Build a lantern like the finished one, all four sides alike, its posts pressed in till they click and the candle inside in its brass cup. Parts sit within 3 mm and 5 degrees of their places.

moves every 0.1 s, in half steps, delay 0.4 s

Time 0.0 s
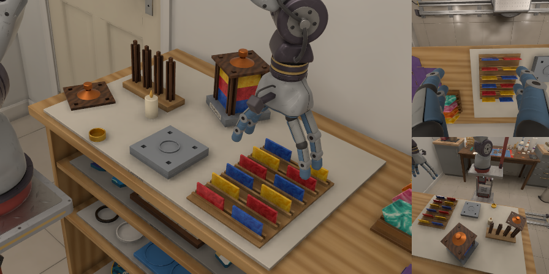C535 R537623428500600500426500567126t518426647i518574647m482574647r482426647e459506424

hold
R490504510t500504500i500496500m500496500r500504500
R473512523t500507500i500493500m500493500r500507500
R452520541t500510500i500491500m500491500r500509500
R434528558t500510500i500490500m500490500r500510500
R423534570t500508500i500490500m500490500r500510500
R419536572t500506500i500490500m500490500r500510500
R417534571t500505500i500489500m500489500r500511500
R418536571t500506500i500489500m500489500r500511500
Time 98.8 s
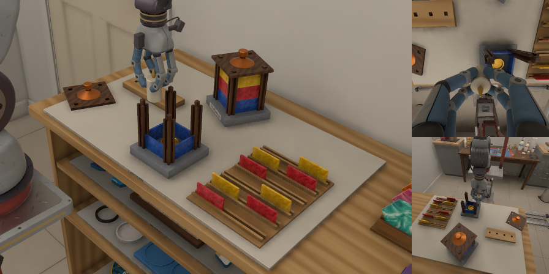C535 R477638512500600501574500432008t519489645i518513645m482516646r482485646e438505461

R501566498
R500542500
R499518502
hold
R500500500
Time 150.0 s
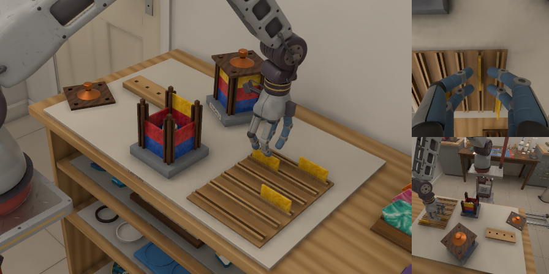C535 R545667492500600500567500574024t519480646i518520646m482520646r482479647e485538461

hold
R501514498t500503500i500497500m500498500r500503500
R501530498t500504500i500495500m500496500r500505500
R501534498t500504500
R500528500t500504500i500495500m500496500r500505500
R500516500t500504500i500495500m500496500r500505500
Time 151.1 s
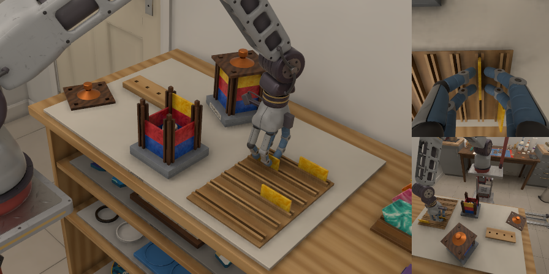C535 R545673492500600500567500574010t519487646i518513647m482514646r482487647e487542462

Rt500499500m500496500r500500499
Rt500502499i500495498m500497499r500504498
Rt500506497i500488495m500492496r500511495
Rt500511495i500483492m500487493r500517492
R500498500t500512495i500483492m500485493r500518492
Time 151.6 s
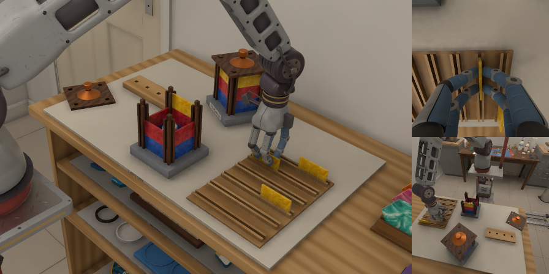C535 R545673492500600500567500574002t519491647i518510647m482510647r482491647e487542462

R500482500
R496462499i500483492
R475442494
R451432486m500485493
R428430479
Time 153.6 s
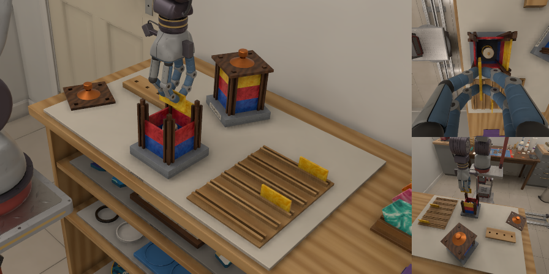C535 R485631490501600500567500574000t519492646i518508647m482509646r482493647e437500447

hold
hold
R502508501500502500500
R502518501500504500500
R502526501500504500500
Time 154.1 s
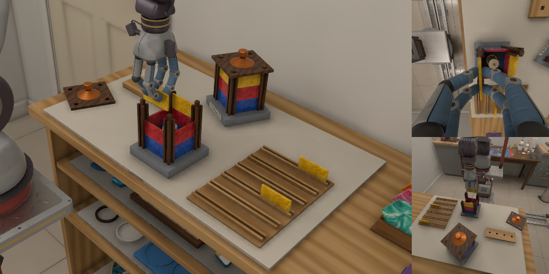C535 R478633492500600500567500574000t519492646i518508647m482509646r482493647e434500448

R500528500
R500540500
R498552499
R500550500
R500536500
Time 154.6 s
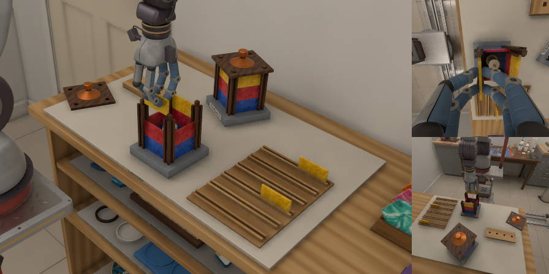C535 R478638493500600500569500572000t519492646i518508647m482509646r482493647e436501451

R500520500
hold
hold
hold
R502498501t500506498i500492497m500492497r500508497
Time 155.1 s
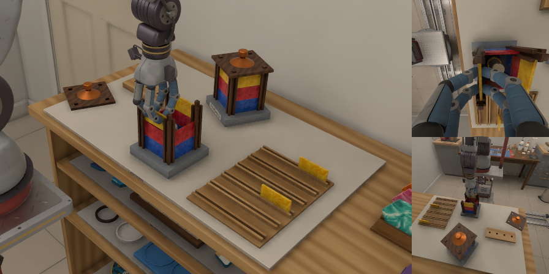C535 R478649493500600500569500572000t519492646i518508647m482508646r482493647e443505457

Rt500500501i500499500m500499500r500501500
Rt500499500i500501500m500501500r500499500
hold
R500500500t500500499i500501499m500501499r500500499
Rt500499499r500500499
Rt500496499i500505500m500505500r500496499
Rt500491499i500508500m500509500r500490499
Rt500491500i500510500m500510501r500489500
Ri500507500m500506500r500493500
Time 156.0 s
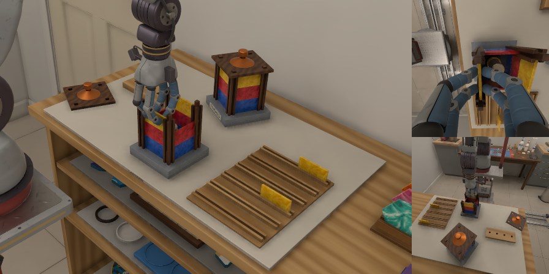C535 R478649493500600500569500572004t519490647i518510646m482510646r482490647e443506457

R500496500m500503500
R500480500m500501500
R504460498
R522444487
R546444475
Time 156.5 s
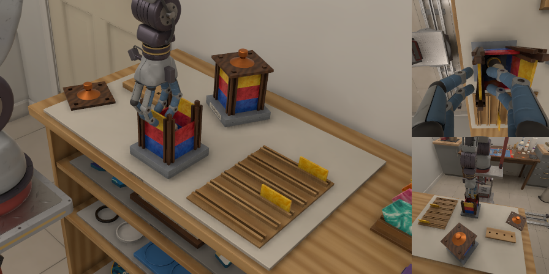C535 R478648493500600500569500572024t519480646i518520646m482520646r482480646e443506457

R570468462
R585496456500498500500
R590518452
R587528453
R587536453
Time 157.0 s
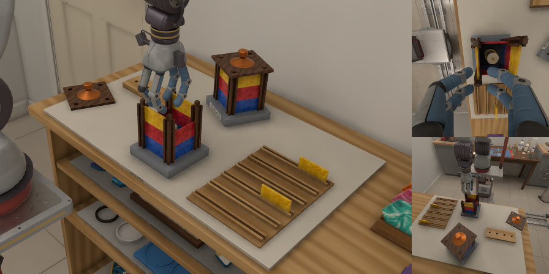C535 R485637489500600500569500572025t519479646i518520646m482520646r482480646e439502450

R586536454
R586538454
R585542456
R583544455
R583544455498498499500
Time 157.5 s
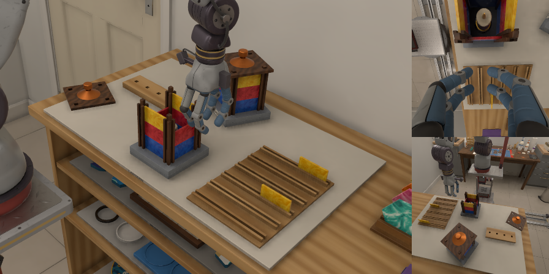C535 R508643476499600500568500573025t519480646i518520646m482520646r482480646e454507447

R582546456
R580548460
R570548462501500498500
R558546469
R540538480
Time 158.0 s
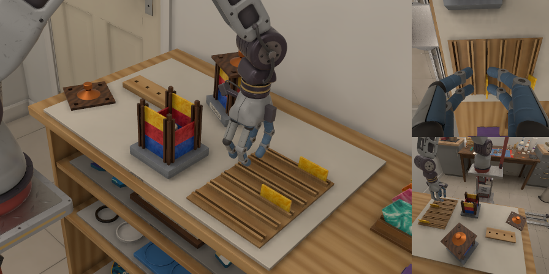C535 R531654464499600500568501574025t519480646i518520646m482520646r482480646e472518444

R521530488
R508516496
hold
hold
hold
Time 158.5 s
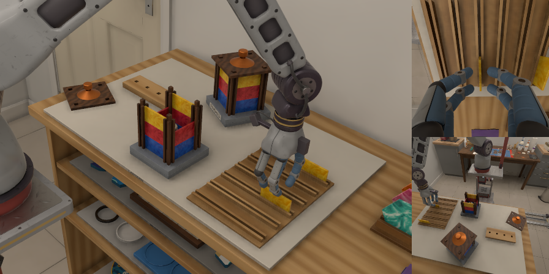C535 R546666456499600500568500574025t519480646i518520646m482520646r482480646e487531441

R497514500t500501500i500499500m500499500r500501500
R497526500t500504500i500495500m500496500r500504500
R498530499
R500524500t500504500i500495500m500496500r500504500
R500514500t500504500i500495500m500496500r500504500
Rt500504500i500495500m500496500r500504500
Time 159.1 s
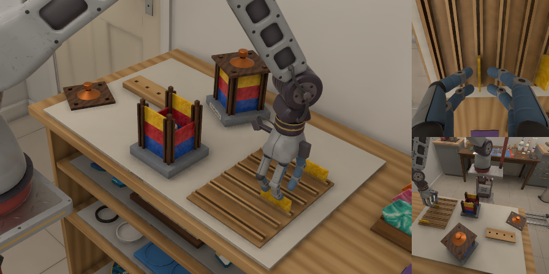C535 R547668456500600500568500574025t519480646i518520646m482520646r482480646e488533441

Rt500504500i500495500m500496500r500504500
Rt500504500i500495500m500496500r500504500
Rt500504500i500495500m500496500r500504500
Rt500504500i500495500m500496500r500504500
Rt500499500i500499499m500496500r500504500
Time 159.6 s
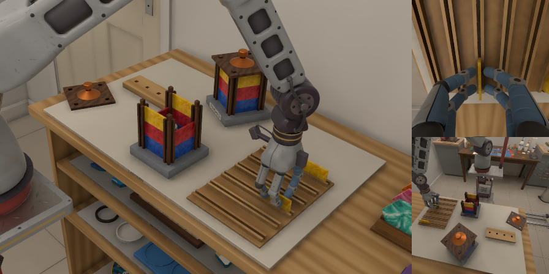C535 R547673456500600500568500574010t519486646i518513647m482514646r482486646e490536442

Ri500500499m500496500r500499500
Rt500503499i500495498m500498499r500503499
Rt500508497i500488496m500492496r500510496
R500498500t500512496i500483493m500486493r500516493
R500482500500498500500t500512495i500482492m500484492r500517492
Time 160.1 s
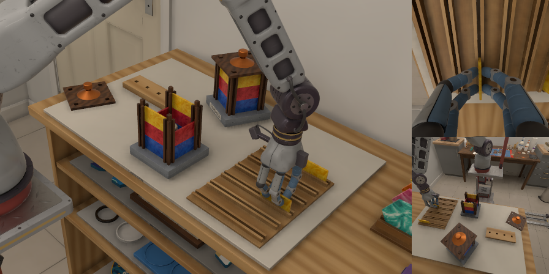C535 R547673456500600500568500574003t519490647i518509647m482509647r482490647e490536441

R496462502500496500500
R482448514500486500500i500483491
R464444528500472500500m500485493r500515493
R451446539500464500500
R445452541500462500500
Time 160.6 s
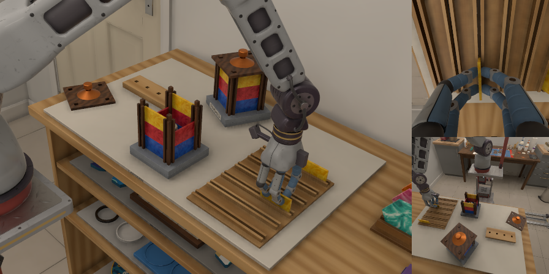C535 R547671456500600500567500574000t519491647i518507647m482507646r482491646e488533441

R443458543499462502500
R442462544499462502500
R441464546502462501500
R439464545502462501500
R439464545500462500500
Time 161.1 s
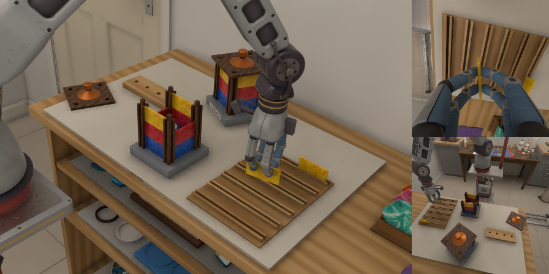C535 R537658463501600500547500588000t519491647i518507647m482507646r482491646e478523444

R440464547500462500500
R441464546500462500500
R441464546500462503500
R439464545500462503500
R441464546500462500500
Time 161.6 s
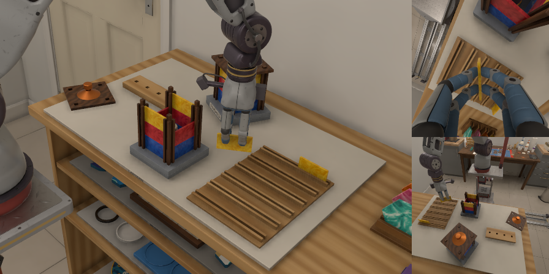C535 R519647476501600500510500600000t519491647i518507647m482507646r482491646e462512449

R441464546500462500500
R439466545502462501500
R439466545502462501500
R440466547500462500500
R439470549499462502500
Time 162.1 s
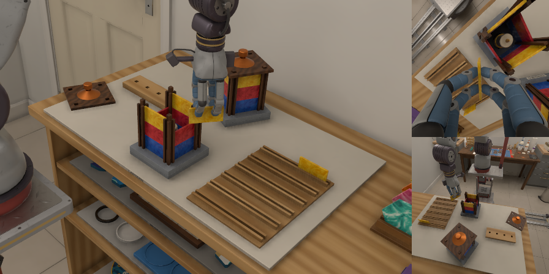C535 R503637489501600500474500597000t519491647i518507647m482507646r482491646e449506451

R437476548499462502500t500512494i500482491m500486494
R441494546502462501500
R446512539502466501500
R467526525500478500500
R484530511500490500500
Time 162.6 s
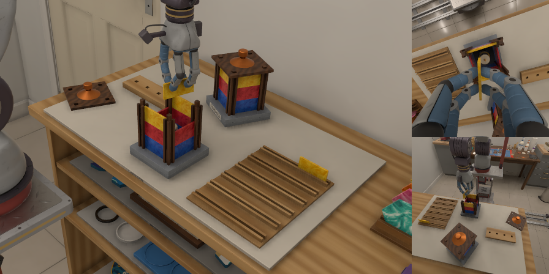C535 R488629500500600500445501583000t519491647i518507647m482507646r482491646e439502452

R498520503
hold
R501500498
hold
hold
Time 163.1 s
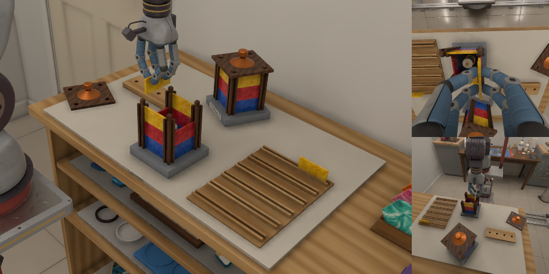C535 R477632509501600500426501567000t519491646i518507647m482507646r482491646e436503457

R500508500500502500500
R499518502500504500500
R499524502
R500528500500502500500
R502544501
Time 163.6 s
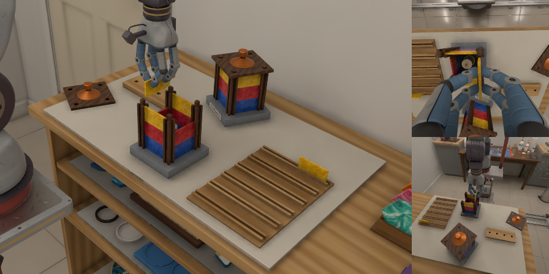C535 R477633509500600500426500568000t519491646i518507647m482507646r482491646e436503457

R500550500
R500546500
R500534500
R500520500
hold
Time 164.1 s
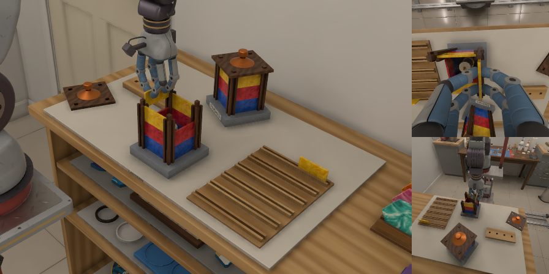C535 R477642509500600500428500569000t519491646i518507647m482507646r482492646e439506461

hold
hold
R500498500t500509496i500486493m500490495r500511495
Rt500503499i500495498m500496499r500504499
Rt500499500i500501500m500501500r500499500
hold
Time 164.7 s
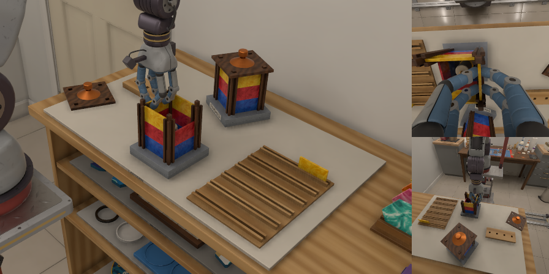C535 R477648509500600500428500569000t519491646i518507647m482507646r482492646e443509466

hold
Rt500499500i500501500m500501500r500499500
Rt500497500i500503500m500503500r500497500
Rt500493500i500509500m500507500r500493500
Rt500491500i500511500m500510500r500491500
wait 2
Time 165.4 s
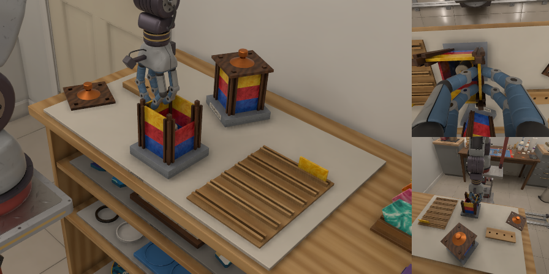C535 R477648509500600500428500569005t519489647i518509647m482510647r482489647e442509466

R500478500
R506456499500502500500
R528444493500514500500
R555448486500528500500
R574464480500534500500
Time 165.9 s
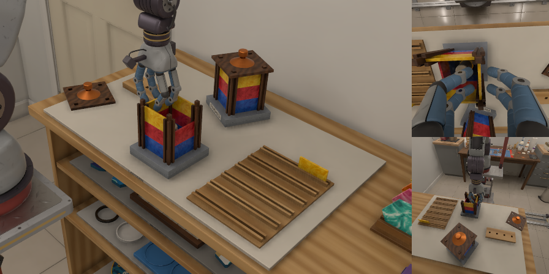C535 R477648509500600500428500569025t519479647i518520647m482520647r482480647e442509466

R585486476500536500500
R591504475500538500500
R592508476500538500500
R592512476500538500500
R591514475498538499500
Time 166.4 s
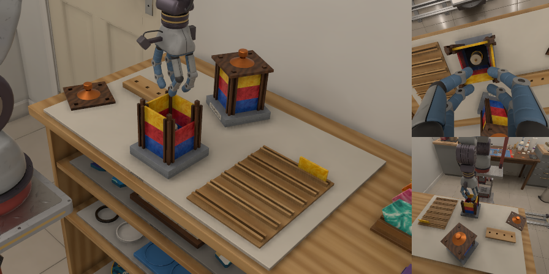C535 R489636505500600500443500582025t519479647i518521647m482520647r482480647e442505458

R591514475498538499500
R589514477500538500500
R590512477500538500500
R592512476500538497500
R592514476500536497500
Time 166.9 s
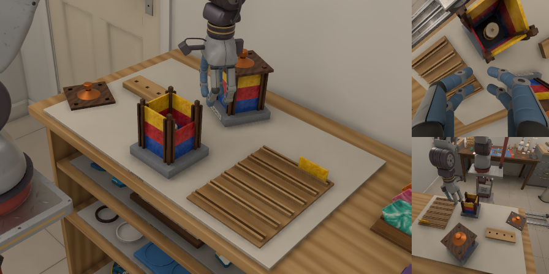C535 R514638499500600500475500597025t519479647i518521647m482520647r482480647e456512458

R591514475500536500500
R590514477500538500500
R590514477500538497500
R589522477500538497500
R585532476500538500500
